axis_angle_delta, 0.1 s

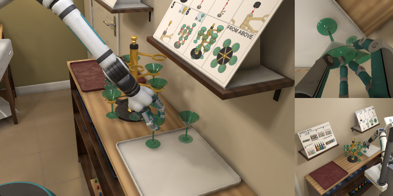R 725 -294 1000, 59 0 -81, 81 0 59, 13, tips 0 -7 145, 45 -16 147, 11 15 147, -11 15 147, -46 -15 147. Base. Camera 465 -1160 1587, 22 85 -49, 97 -23 4

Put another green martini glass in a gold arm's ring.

position: -0.4 0.2 0.9; rotation: 0.40 0.64 -0.65 0.8; gripper: 1.3; thumb: 0.0 0.0 0.0; index: -0.6 0.1 -0.1; middle: 0.1 0.1 0.1; ring: -0.1 0.1 0.1; little: 0.5 0.1 -0.1
base: 0.0 0.0 0.0
